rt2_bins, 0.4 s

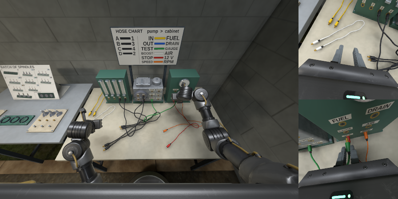R 667 -214 123, 55 1 -84, 1 -100 0, 13. L 452 342 140, 62 18 -77, 18 -98 -8, 31. Base. Head 0 48. Camera 129 0 718, 67 0 -74, 0 -100 0

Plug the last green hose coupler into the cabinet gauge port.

0 140 126 128 127 135 128 255 128 128 128 128 128 128 182 128 128 128 128 128
